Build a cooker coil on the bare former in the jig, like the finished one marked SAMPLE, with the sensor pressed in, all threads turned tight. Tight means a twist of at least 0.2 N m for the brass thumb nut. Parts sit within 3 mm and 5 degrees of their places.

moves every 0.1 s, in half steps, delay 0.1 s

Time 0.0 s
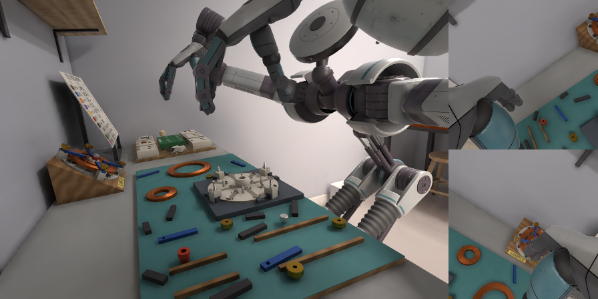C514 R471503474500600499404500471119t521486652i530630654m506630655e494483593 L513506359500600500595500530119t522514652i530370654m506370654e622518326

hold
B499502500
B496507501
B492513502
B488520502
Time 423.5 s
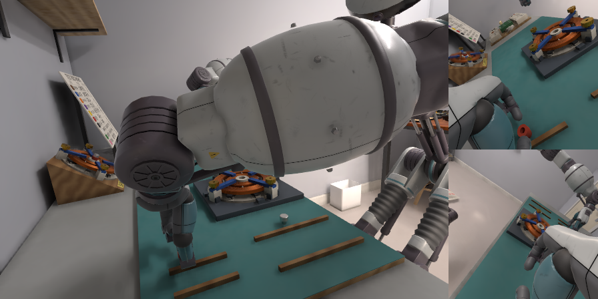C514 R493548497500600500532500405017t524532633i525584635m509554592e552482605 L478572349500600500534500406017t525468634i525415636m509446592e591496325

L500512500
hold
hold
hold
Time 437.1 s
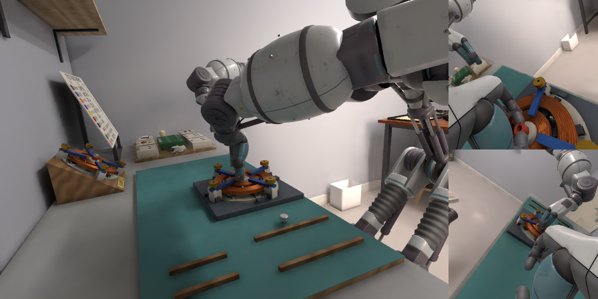C514 R493548498500600500532500405017t524532633i525584635m509554592e552482605 L509564419500600504495504400005t523461632i527427635m509445579e591486326

L500494500
hold
hold
hold
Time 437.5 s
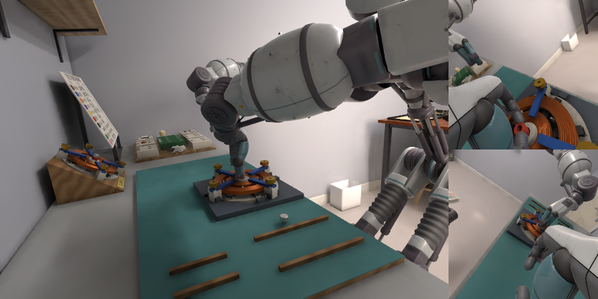C514 R493548497500600500532500405017t524532633i525584635m509554592e552482605 L509564419500600504495504400005t523461632i527427635m509445579e591486326

L500504500t502489496i502511495
L500506500t500501500i500501500
L500506500i500499500
hold
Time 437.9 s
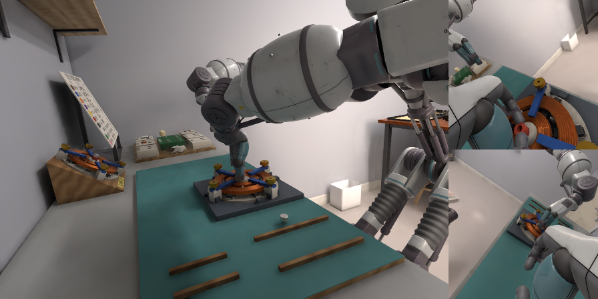C514 R493548498500600500532500405017t524532633i525584635m509554592e552482605 L509564419500600504495504400007t523463632i527425636m509445579e591486326

Lt500500499i500500499
Lt500501499i500500499
L500496500t500506500i499496499m500500501
L500492500t501507501i499492499m500501506
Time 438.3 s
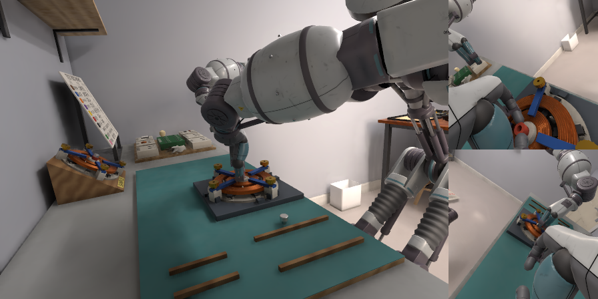C514 R493548497500600500532500405017t524532633i525584635m509554592e552482605 L509564419500600504495504400010t523464632i526424635m509445579e591486326

L500490500496500501500i499493500m500500507
L500492502492500499500t501500501i499497501m500500507e495476507
Lt501497501i500500501m500500507e495478509
Lm500501506
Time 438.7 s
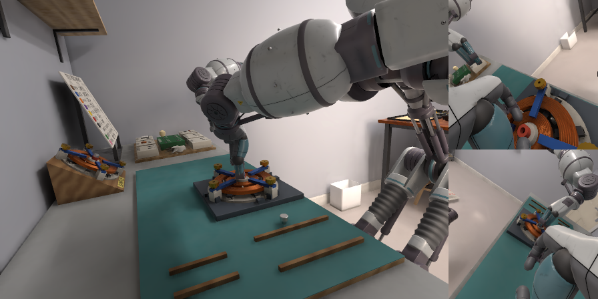C514 R493547497500600500533500405017t524532633i525584635m509554592e552481605 L509562419500600500495501400016t524468633i526417635m509445588e590483327

Lt500498500m500500505
hold
Li500502500
L500500500t500496500i500505500
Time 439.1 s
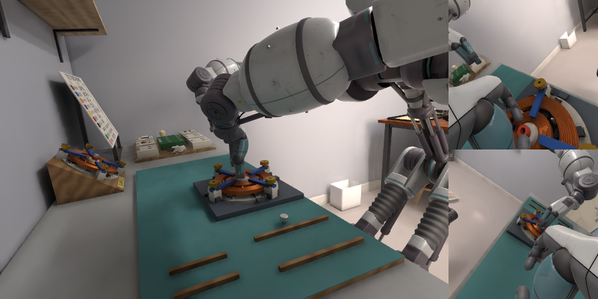C514 R493548497500600500532500405017t524532633i525584635m509554592e552481605 L509563419500600500495500400014t524466633i526418635m509445593e590482327

L500502500
Lt500496500i501505500
L500502498i501505500
Lt500498500i501505500
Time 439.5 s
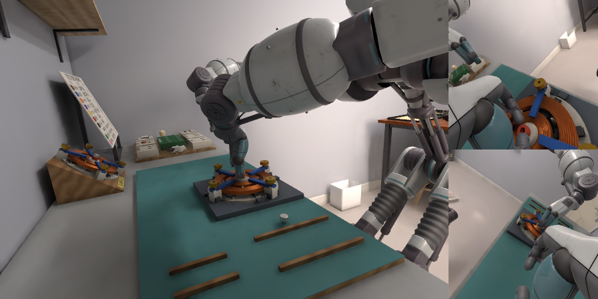C514 R493548498500600500532500405017t524532633i525584635m509554592e552481605 L509563419500600500495500400007t524462633i527424636m509445593e590483327

Lt500498500i500505500
Lt500501500i500500499
Lt501498498i501504497m500500499
L500502500t501497498m500500497
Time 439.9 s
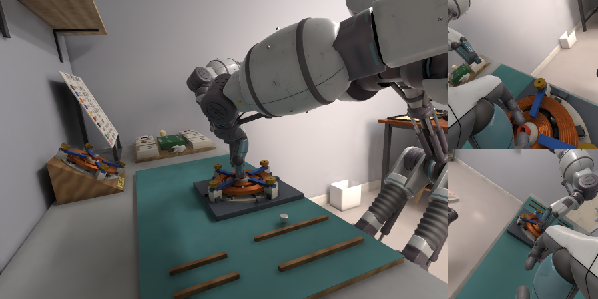C514 R493548498500600500532500405017t524532633i525584635m509554592e552481605 L509563419500600500495500400006t524462633i527426635m509445593e590483327

Lt500495498i500505499
L500502500i500505499m500501497
L500504500t500494498
L500508500t501494498i501506498m500500498
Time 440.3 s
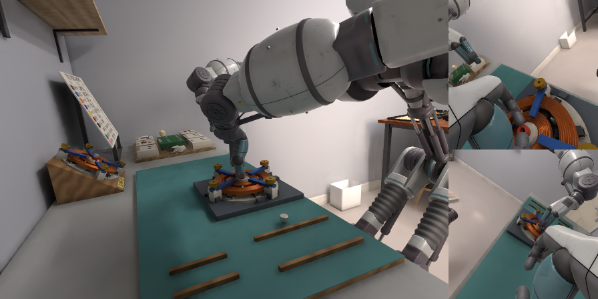C514 R493548498500600500532500405017t524532633i525584635m509554592e552481605 L509563419500600500495500400005t524462633i527427636m509446589e590483327

L500512500t501493498i501507497m500500498
L500514498
L500518498
L500520498t501492497i501508496m500500499
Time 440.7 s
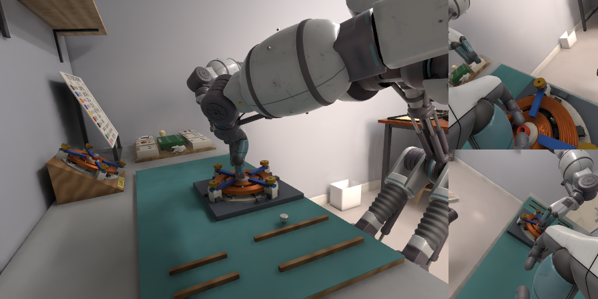C514 R493547498500600500532500405017t524532633i525584635m509554592e552481605 L509563419500600500495500400005t524462633i527426635m509446587e590483327

L500522500
L500522498500500500500t502491497i502510496m500500498
L500524498
Lt501489497i502511496
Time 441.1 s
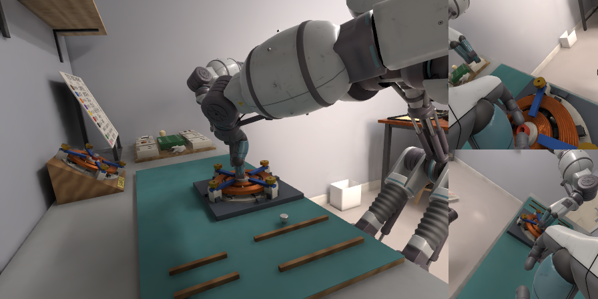C514 R493547498500600500532500405017t524532633i525584635m509554592e552481605 L509564419499600500495500400006t524462632i527426635m509446586e590484327

L500522498
L500514498
L500506498t501488497i502512495m500499499
L500498498
L500494498t501487495i502514493m500500498
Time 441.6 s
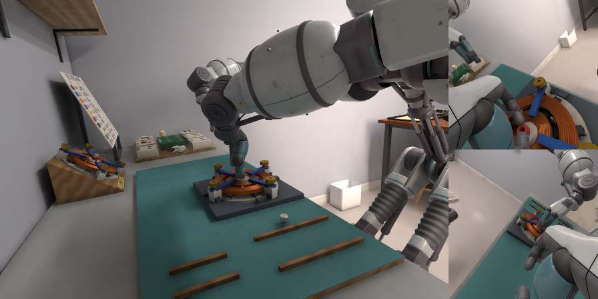C514 R493548498500600500532500405017t524532633i525584635m509554592e552481605 L509564419500600500495500400005t524461633i527426636m509445585e590484327

L500494500
Re500502500 L500494500t502486494i503515492m500500499e500490502
hold
Lt502485493i503516491m500500499
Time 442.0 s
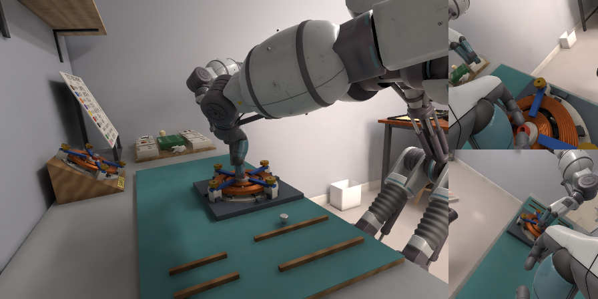C514 R493548497500600500532500405017t524532633i525584635m509554592e552482605 L509563419500600500495500400005t524461633i527426637m509445583e590483327

hold
Lt502484492i503517490m500500499
L500500500
Lt502483491i504518489m500499499
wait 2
Lt502484492i503517490m500500499
L500498500t501493497i501507496
L500496498t500501500i500499500m500500501
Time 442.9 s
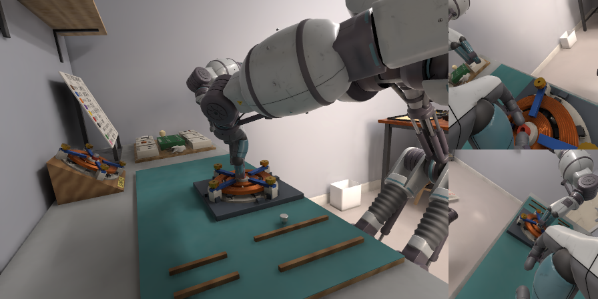C514 R493548497500600500532500405017t524532633i525584635m509554592e552481605 L509563419500600500495500400005t524461634i526426637m509445581e590483327

L500494498m500500501
Lt500502500i500499500
Li500499500
Lt500503500i500497500
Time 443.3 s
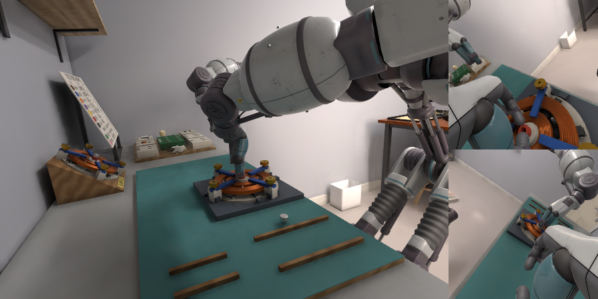C514 R493548497500600500532500405017t524532633i525584635m509554592e552481605 L509562419500600500495500400007t524462634i526425637m509445582e590483327

Lt500506500i499493499m500501502
Li499493499m500501506
Lt500502500m500500507
Lt500499500m500500507
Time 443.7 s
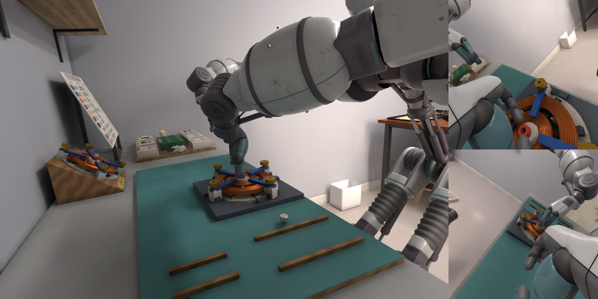C514 R493548498500600500532500405017t524532633i525584635m509554592e552481605 L509562419500600500495500400015t524468633i526418636m509446587e590483327

Lm500500505
hold
L502486498500502500500m500500502
L504468489500504500500i500500499
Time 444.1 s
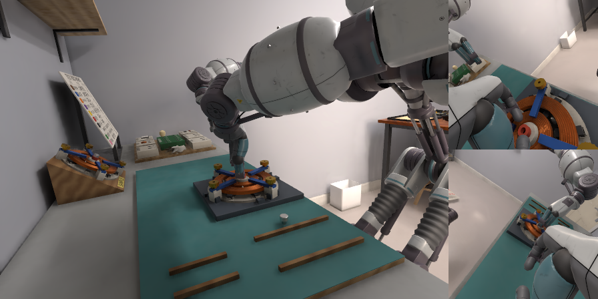C514 R493548497500600500532500405017t524532633i525584635m509554592e552481605 L509562419500600500495500400014t524466633i526417636m509446592e591482327

L517466455500518500500e522492484
L534482413500536500500e530506475
L542496386500550500500e536518470
L543500379500558498500e527516477
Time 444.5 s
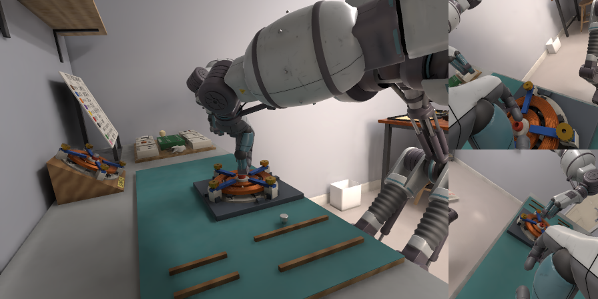C514 R493548498500600500532500405017t524532633i525584635m509554592e553482605 L515557404499600501473500404014t524466633i526418635m509446593e597483322

L543502381500558498500e523512480
L540500386498554498500e523504482
L535502407498540498500e520504487
L525500433497526496500e514500489
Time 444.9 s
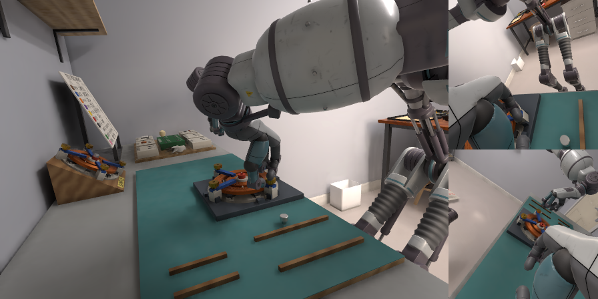C514 R493548498500600500532500405017t524532633i525584635m509554592e552482605 L523557381499600502440500420014t524466633i526418635m509446593e603485317

L514502463
hold
L500502498498502498500
hold
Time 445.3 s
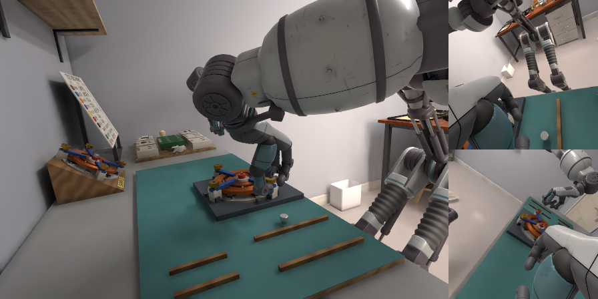C514 R493548497500600500532500405017t524532633i525584635m509554592e552482605 L525557376500600501436501423014t524466633i526418635m509446593e604485317

hold
L507512493
L514528488
L520548485
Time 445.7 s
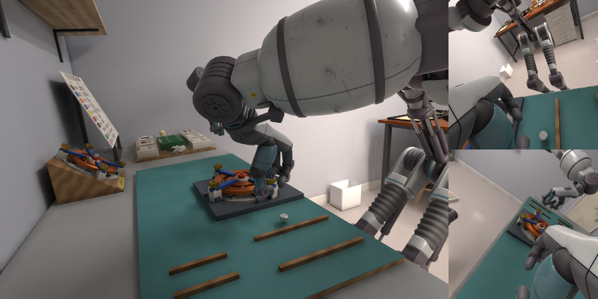C514 R493548498500600500532500405017t524532633i525584635m509554592e552482605 L526560375500600500436500424014t524466633i526418635m509446593e605487316

L520560487e512524490
L513556492e505518495
L506540497e504510497
L500528500
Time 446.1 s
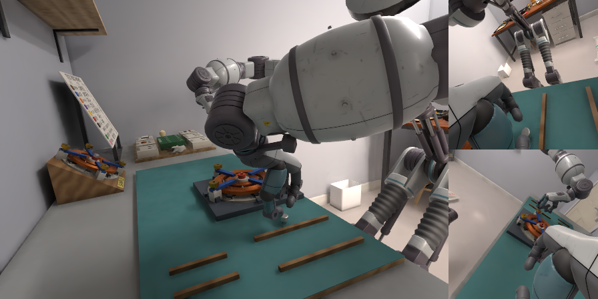C514 R493548497500600500532500405017t524532633i525584635m509554592e552481605 L529570373500600500435501424014t524466633i526418635m509446593e606491315

L500520500
L500510500
hold
hold
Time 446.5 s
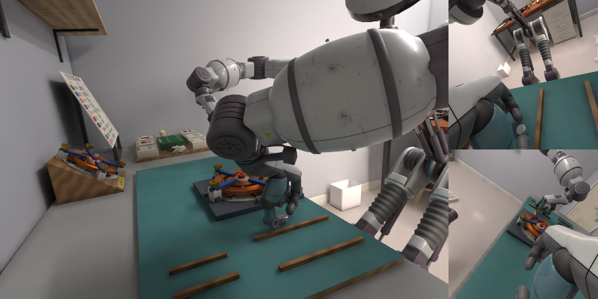C514 R493548497500600500532500405017t524532633i525584635m509554592e552482605 L529573373500600500435500424014t524466633i526418635m509446593e606492315

hold
Lt500497500i500503500
Lt500495500i500505501
hold
Li500505500
Li501506500
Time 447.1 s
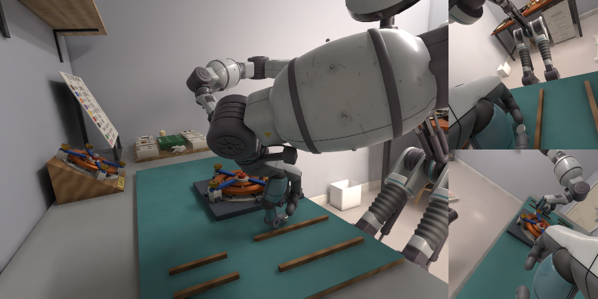C514 R493548497500600500532500405017t524532633i525584635m509554592e552482605 L529573373500600500435500424008t524462633i526422636m509446593e606492315

Lt500499500i501506500
Lt500498500i500505500
Lt500501500i500501500
Lt501498498i501502498m500500499
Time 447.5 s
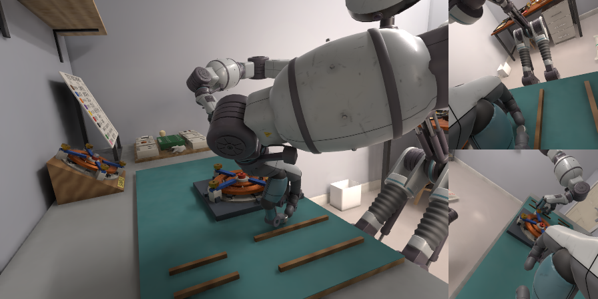C514 R493548498500600500532500405017t524532633i525584635m509554592e552482605 L529573373500600500435500424004t524461634i527427636m509446593e606492315

Lt501496497i501504497m500500496
Lt501494497i501506497
Lt500496498i500504498m500500496
L500490500500498500500t500497499i500504499m500500496
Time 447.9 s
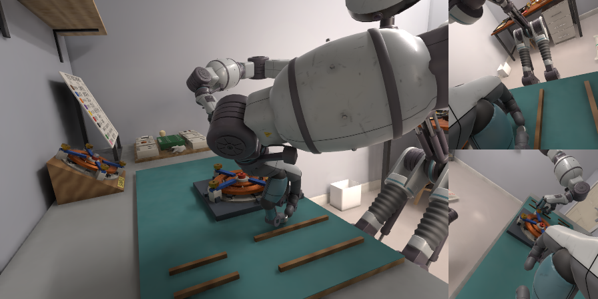C514 R493548497500600500532500405017t524532633i525584635m509554592e552482605 L529573373500600500435500424003t524461633i527428635m509445589e606492315

L500468500i500503499m500500496
L494440513500490500500m500500496
L484416537498476500500m500500497e502460502
L469418570500464500500e490454512
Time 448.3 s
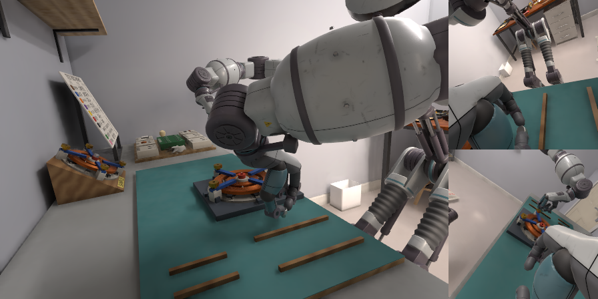C514 R493548497500600500533500405017t524532633i525584635m509554592e552482605 L528565375500600500440500420003t524461633i527428636m509445584e607488315

L458442598500456500500e477468518
L450470616500452500500i501504498m500500499e467478524
L447492622502450500500t501496499i501505498m500499498e458486529
L449500620502454502500t501495499m500499497e457488532
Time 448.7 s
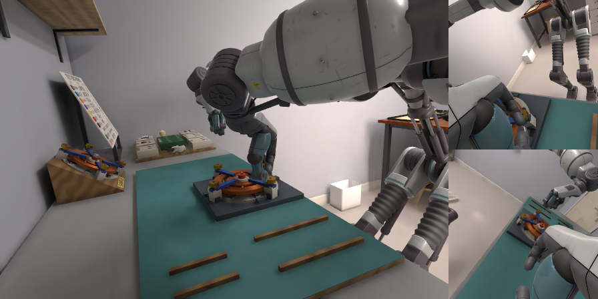C514 R493548498500600500532500405017t524532633i525584635m509554592e552482605 L519554395501600499468499405003t524461633i527428636m509445582e600481320

L454500611502462502500t501494498i501506497m500499497e453486536
L464498589503472504500e463488531
L476500561503484504500e475496520
L487502531m500500499e488500510
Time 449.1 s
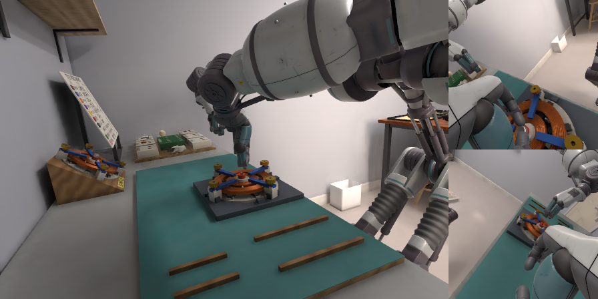C514 R493548498500600500532500405017t524532633i525584635m509554592e552482605 L511553416501600499492499400004t524461633i527428636m509444579e592478327

L494502511502498502500t500495498i501505497
Lt500497499i501503498
Lm500500502
Lm500501503
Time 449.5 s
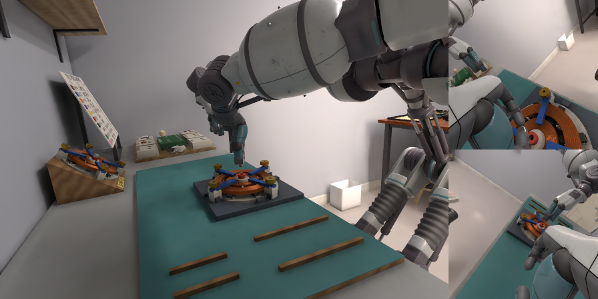C514 R493548497500600500533500405017t524532633i525584635m509554592e552481605 L509554419500600500494500400004t524461633i527428636m509444579e591478327

L500506502496498503500
L502518502491496506500m500501502
L503524504491498506500
L502522502495498505500
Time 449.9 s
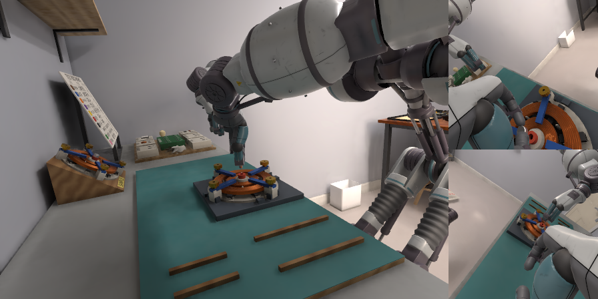C514 R493548497500600500532500405017t524532633i525584635m509554592e552481605 L510556419498600496495496400003t524461633i527428636m509445582e591477328

L500518500
L500516498498500500500
L500512500
hold
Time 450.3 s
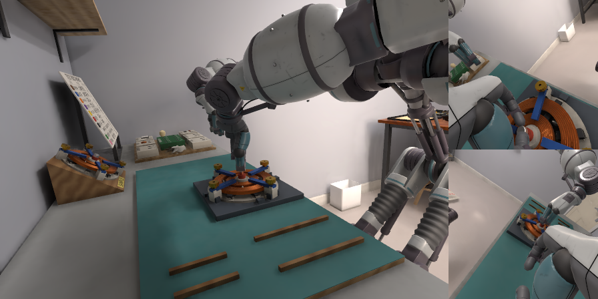C514 R493548497500600500532500405017t524532633i525584635m509554592e552481605 L510560419497600494496494400003t524461633i527428636m509445582e591478328

hold
hold
L500504500496500501500t501495498i501505498m500500501e493486509
L498508500490500500500t501491496i501508496m500499500
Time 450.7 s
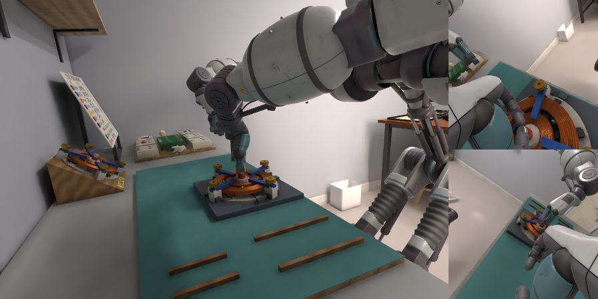C514 R493548497500600500532500405017t524532633i525584635m509554592e552482605 L510560419497600494496494400003t524461633i527428636m509445582e590478329

L498508502t501490496i501509495m500499498
L500506500t501489496i501510495m500499497
L502508500
L500512500t502487495i503512494m500500498
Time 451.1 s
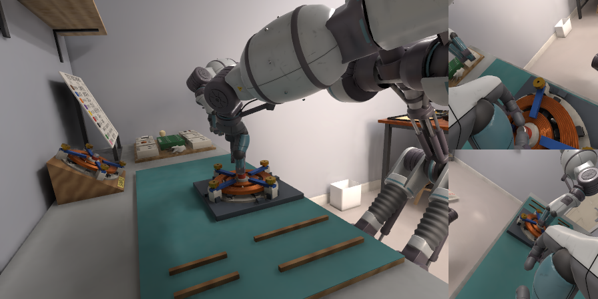C514 R493548498500600500532500405017t524532633i525584635m509554592e552482605 L510561419497599489496489401004t524460633i527428636m509444580e589476330

L500514500t502485493i503514492
L500514500t502483492i503516491
Lt502481491i502518490
Lt503479490i503520489
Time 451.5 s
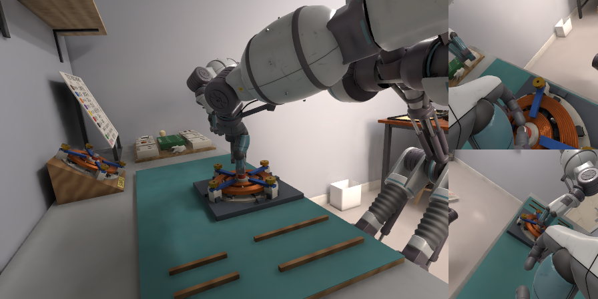C514 R493548498500600500533500405017t524532633i525584635m509554592e552482605 L510562419496599489496489401004t524460633i527428635m509444579e589476330

L500510500t504478489i504521488
L502506500t503478489
L500502498
L500498498
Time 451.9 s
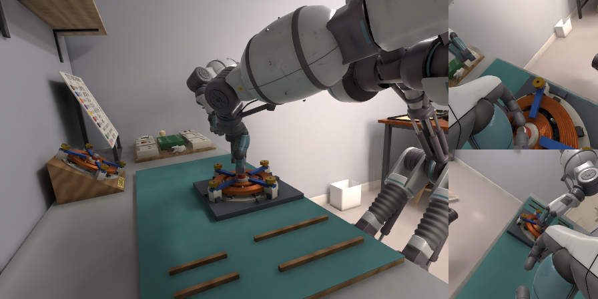C514 R493548498500600500532500405017t524532633i525584635m509554592e553482605 L510561419497599489495489401004t523460634i527429636m509444579e589476330

L500496500
Lt503479490i504519488
Lt503479489i504520487
Lt504478488i505521486
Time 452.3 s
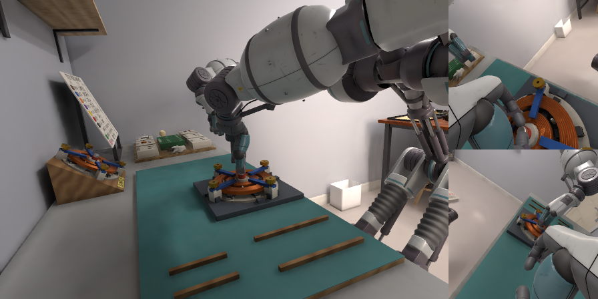C514 R493548497500600500532500405017t524532633i525584635m509554592e552482605 L510561419497599489495489401003t524460634i527428637m509444579e589476330

hold
hold
Lt502488495i503511494
Lt500499500i501500500
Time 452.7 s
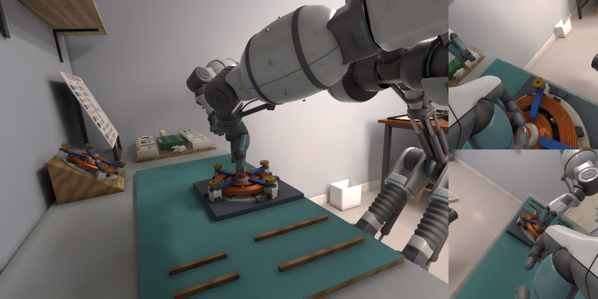C514 R493548497500600500532500405017t524532633i525584635m509554592e552482605 L510561419497599489495489401003t524460634i527428637m509444579e589476330

L500496500t500501500
Li499499500
Lt500502500i500498500
Lt500502500i500497500m500500501
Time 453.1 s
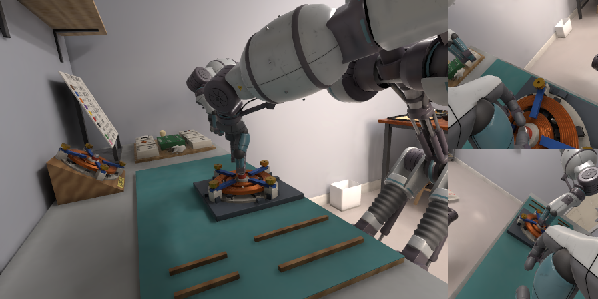C514 R493548497500600500532500405017t524532633i525584635m509554592e552482605 L510561419497599489496489401004t524461634i527428637m509444579e589476330

Lt500504499i499494499m500501506
Lt500506500i498492499m500500507
Lt500507500i498491499m500500507
Lt500504499m499500507
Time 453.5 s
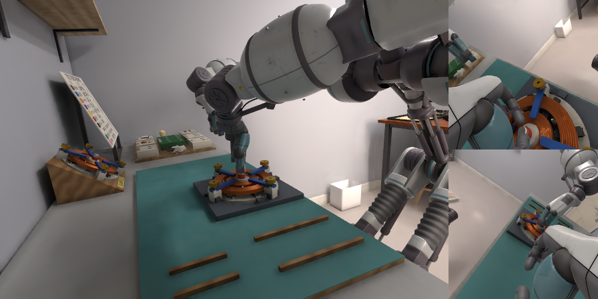C514 R493548497500600500532500405017t524532633i525584635m509554592e552482605 L510561419497599489495489401012t524465634i526421636m509445585e589476330

Lt500501499m499501506
Lm500501505
hold
hold
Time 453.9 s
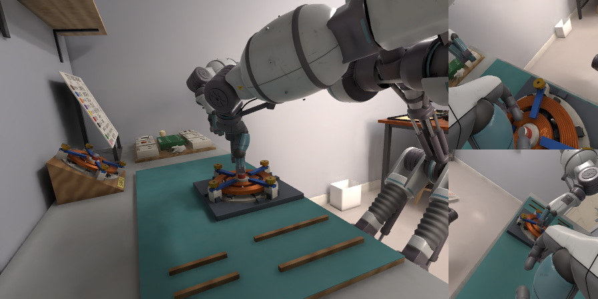C514 R493548497500600500532500405017t524532633i525584635m509554592e552482605 L510561419497599489495489401016t524468633i525416636m509446592e589476330

L500490500
L500472500e504482501
L507442493502500500500e519468493
L517412483504500499500e534466482
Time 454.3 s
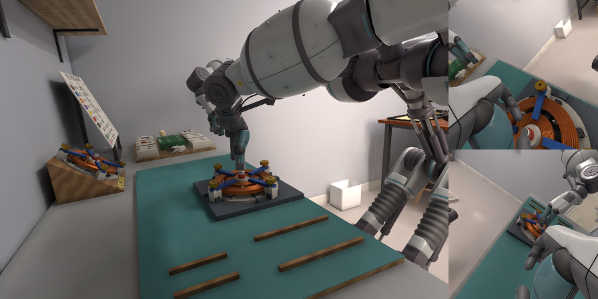C514 R493548498500600500532500405017t524532633i525584635m509554592e552482605 L510555419497599490495490401016t524467633i525416636m509446593e591473329

L538406461506500499500e559468464
L565422439506500497500
L582450419508500497500
L592474410510500496500e612514431
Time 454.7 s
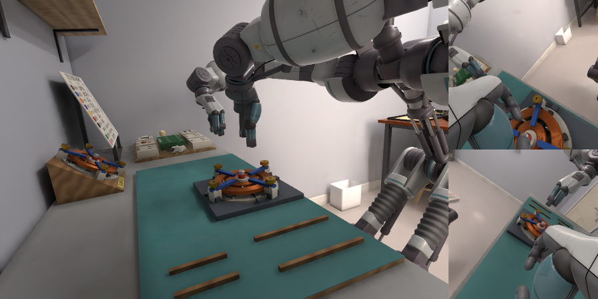C514 R493548498500600500532500405017t524532633i525584635m509554592e553482605 L522538408497600494496494400016t524467633i525416636m509446593e607469319

L594494407507500495500e615518436
L593500412507500495500e612524445
L577502428
L556502446503500495500
